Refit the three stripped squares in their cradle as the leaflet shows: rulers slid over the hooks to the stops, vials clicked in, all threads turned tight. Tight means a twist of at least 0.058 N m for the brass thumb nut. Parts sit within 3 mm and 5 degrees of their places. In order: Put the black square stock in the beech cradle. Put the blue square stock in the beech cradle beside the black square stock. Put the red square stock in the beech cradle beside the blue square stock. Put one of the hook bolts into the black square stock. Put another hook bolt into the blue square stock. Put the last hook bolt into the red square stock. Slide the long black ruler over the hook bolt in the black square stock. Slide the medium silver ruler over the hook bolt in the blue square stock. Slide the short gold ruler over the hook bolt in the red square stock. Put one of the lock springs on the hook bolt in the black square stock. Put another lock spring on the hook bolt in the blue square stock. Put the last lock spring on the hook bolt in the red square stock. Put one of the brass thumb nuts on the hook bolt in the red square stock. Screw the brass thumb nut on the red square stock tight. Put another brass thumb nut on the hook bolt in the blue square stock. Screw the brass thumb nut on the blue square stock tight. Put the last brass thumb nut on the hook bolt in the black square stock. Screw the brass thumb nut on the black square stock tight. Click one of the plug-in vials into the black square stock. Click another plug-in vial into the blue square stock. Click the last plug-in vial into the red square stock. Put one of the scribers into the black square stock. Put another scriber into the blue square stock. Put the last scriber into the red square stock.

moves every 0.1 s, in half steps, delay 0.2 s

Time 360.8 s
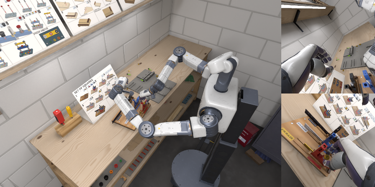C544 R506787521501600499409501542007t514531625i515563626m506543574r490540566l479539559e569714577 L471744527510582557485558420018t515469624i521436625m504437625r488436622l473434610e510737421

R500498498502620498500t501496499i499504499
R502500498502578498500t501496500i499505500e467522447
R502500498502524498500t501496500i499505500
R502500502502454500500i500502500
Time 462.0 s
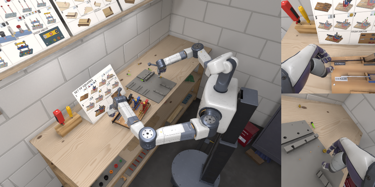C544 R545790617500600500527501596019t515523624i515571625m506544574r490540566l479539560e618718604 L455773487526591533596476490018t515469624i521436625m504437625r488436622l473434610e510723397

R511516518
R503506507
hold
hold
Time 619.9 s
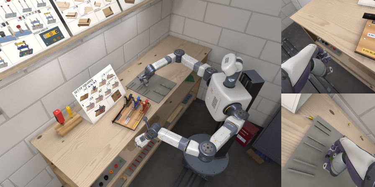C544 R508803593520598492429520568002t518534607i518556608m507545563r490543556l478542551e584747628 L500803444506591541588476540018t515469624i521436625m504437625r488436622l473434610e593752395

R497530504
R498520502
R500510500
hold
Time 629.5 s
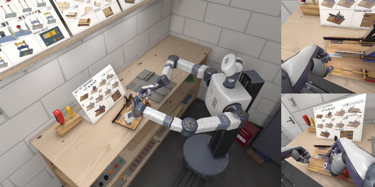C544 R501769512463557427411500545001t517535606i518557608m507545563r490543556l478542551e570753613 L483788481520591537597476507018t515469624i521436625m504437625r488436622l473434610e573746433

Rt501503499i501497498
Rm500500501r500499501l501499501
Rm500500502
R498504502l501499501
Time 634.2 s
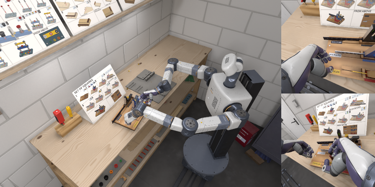C544 R505776509463554424410499543011t518528606i519565606m507544574r490540566l479539559e570759612 L483787481520591537597476507018t515469624i521436625m504437625r488436622l473434610e573746433

R499532496i498502503e497504493
R497534495i497502503
R496532497i497503504
Ri497504504
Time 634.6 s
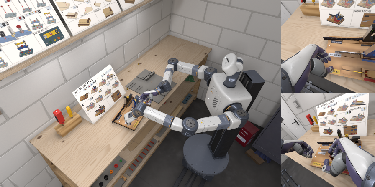C544 R505777508462554425410498543011t518528606i519564606m507544574r490540566l479539559e570759612 L484787481520591537597476507018t515469624i521436625m504437625r488436622l473434610e573746433

Ri497504505
Ri497505505
R498530498i496505505
R498522498i496505505
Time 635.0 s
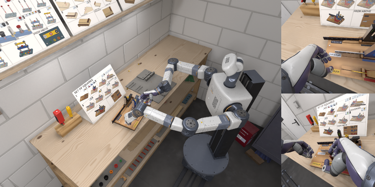C544 R505777508462554425410497543011t518528606i518564606m507544574r490540566l479539559e570759612 L484787481520591537597476507018t515469624i521436625m504437625r488436622l473434610e573746433

R498512500
R500504500
R497496504i499501502
R482494509t500503499i500497498m500500499r500500499l500500499
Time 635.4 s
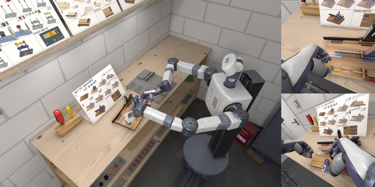C544 R505776509463555425410499543012t518528606i517566609m507544574r490540566l479539559e570759612 L483787481520591537597476507018t515469624i521436625m504437625r488436622l473434610e573746433

R466498516t500502500i500498498m499500500r500500501l501500500
R471512513i500498498r500500501
R489524506m500500501l500500501
R500522500
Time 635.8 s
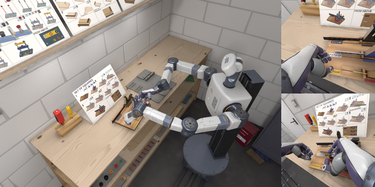C544 R501776511464555425410500543009t518530606i518565608m506544574r490540566l479539559e570758613 L483787481520591537597476507018t515469624i521436625m504437625r488436622l473434610e573746433

hold
R500502500
Rt500504500i501495500
hold
Rt500504500i501495500
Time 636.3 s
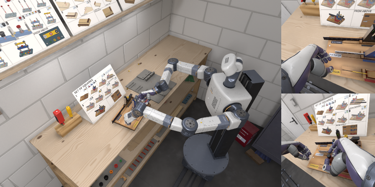C544 R501779511464555425410500543009t517530606i518564608m506544574r490540566l478539560e570760613 L483787481520591537597476507018t515469624i521436625m504437625r488436622l473434610e573746433

Ri500495500
Rt500499500i500498500
Rt500499499i500499499m500500499r500500499l500500499
Rm500500497r500500497l500500497
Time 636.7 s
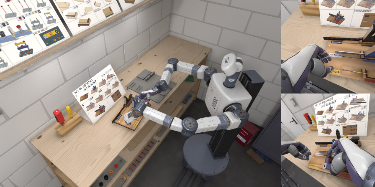C544 R501779511464555425410500543003t517533607i518558608m506544574r490540566l478539560e571760613 L483787481520591537597476507018t515469624i521436625m504437625r488436622l473434610e573746433

Rt500503499i500497499
Rm500500497r500500497l501500497
R500496500m500500497l501501498e500492502
R500492500r500501498e498488500
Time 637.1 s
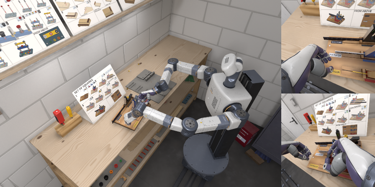C544 R501779511464555425410500543002t517533606i518558608m507544571r490540563l479539557e570760613 L483788481520591537597476507018t515469624i521436625m504437625r488436622l473434610e573746433

Rm500500498
hold
Rt501502499
hold
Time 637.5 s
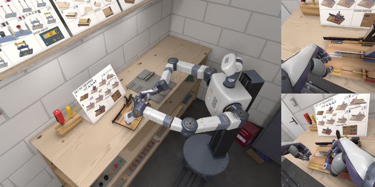C544 R500778511464555425410500543002t517534606i518558608m507544568r491541561l479540555e570758613 L483788481520591537597476507018t515469624i521436625m504437625r488436622l473434610e573746433

hold
R500502500
R500504500
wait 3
Rt500501499i500499499
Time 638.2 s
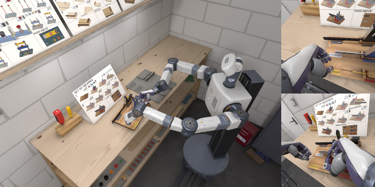C544 R500779511464555425410500543002t517534606i518558608m507544568r491541561l479540555e570759613 L483788481520591537597476507018t515469624i521436625m504437625r488436622l473434610e573746433

Rt499500500i500499500
Rt500498500i500502500
Rt500495502i499504500
Rt500492500i499509499m500500502r500500501l500500501
Rt500495500m500499503r500500502l500500502
Rt500498499m500500504
Ri500501500m500500504r500500502l500500502
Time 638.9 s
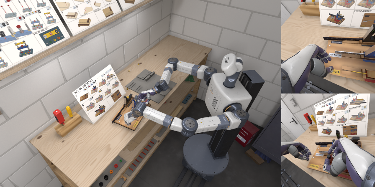C544 R500778511464555425410500543012t517527607i517565608m507544569r491541562l479540556e570759613 L483787481520591537597476507018t515469624i521436625m504437625r488436622l473434610e573746433

R500496500r499500502
R500490500l500499501
R500480500r500499502l500499501
R502474500
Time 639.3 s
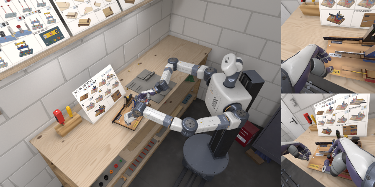C544 R500778511464555425410500543014t517526606i517567608m507543574r490541565l479540558e570758613 L483788481520591537597476507018t515469624i521436625m504437625r488436622l473434610e573746433

R502476500
R500486500
hold
hold
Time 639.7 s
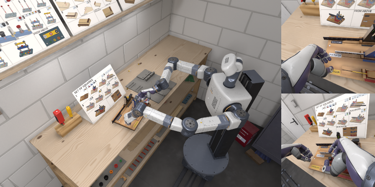C544 R501774511464555425410500543014t517526606i517567608m507543574r490540566l478539559e570757613 L483788481520591537597476507018t515469624i521436625m504437625r488436622l473434610e573746433

hold
hold
R510494520507498497500
R520490545514494492500t500503499i500498499m500500499r500501498l501500499
R526494576525490486500t500501500i500499500m499500500r500501500l500500501
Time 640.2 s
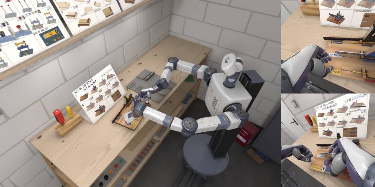C544 R501773512465556425410500543014t517526606i517567608m507543574r490540566l478539559e571756614 L483788481520591537597476507018t515469624i521436625m504437625r488436622l473434610e573746433

R528506597532486482500t500502499i500498499m500500499r500500499l501500500e553456563
R520516608535484478500m500500498r500500498l500500498
R508522607535484478500m500500497r500500497
R492526606537484477500i500500501m500500501r500500501l500500501
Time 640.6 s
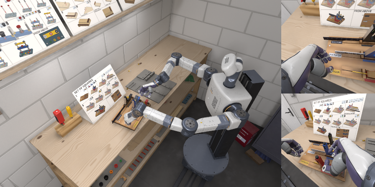C544 R507775529477572435407503536010t517529605i518565607m506543573r490540565l479539558e580749625 L483788481520591537597476507018t515469624i521436625m504437625r488436622l473434610e573746433

R480530604539484479500t501499501
R466530602539484479500
R455532597538486481500t500499501m500500501e491488492
R442532591536486482500m500500501e479488482
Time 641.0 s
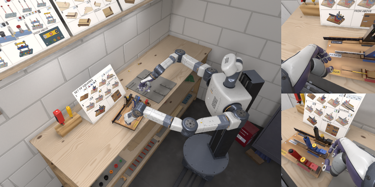C544 R504781550495588453404509528011t518528606i518566608m506543573r490540566l479539559e585746629 L483787481520591537597476507018t515469624i521436625m504437625r488436622l473434610e573746433

R435536587536488482500e469488472
R425536583534490484500
R420534578533490486500
R415534573531490488500
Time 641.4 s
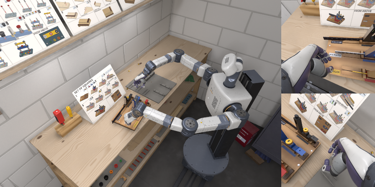C544 R492788569509596475404515522011t517528606i518566608m506543574r490540566l479539559e579745624 L483788481520591537597476507018t515469624i521436625m504437625r488436622l473434610e573747433

R414536567531492488500
R413538561529494489500
R419540554526494493500
R438536539519496496500
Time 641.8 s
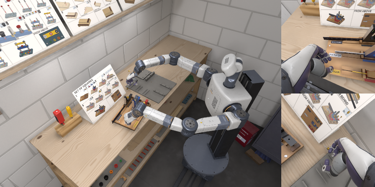C544 R476794583519598495404520520011t517528606i518566608m506543574r490540566l479539559e568745611 L483787481520591537597476507018t515469624i521436625m504437625r488436622l473434610e573746433

R461528525513498498500
R481516513
R493506505
hold
